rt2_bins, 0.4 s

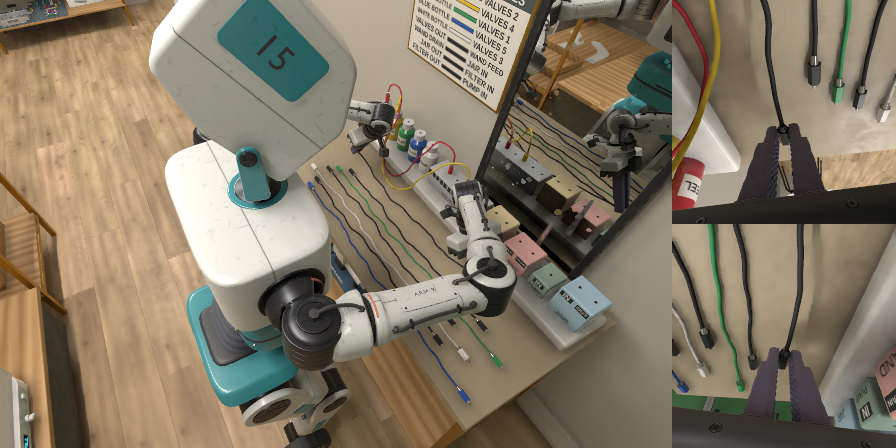R 534 -206 52, 0 -54 -84, 100 -5 4, 13. L 520 408 60, 2 54 -84, -100 -1 -3, 13. Base. Camera -33 -473 942, 29 55 -78, 88 -48 -1

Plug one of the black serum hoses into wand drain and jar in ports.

0 133 117 158 166 103 100 255 114 75 171 91 109 152 254 128 128 128
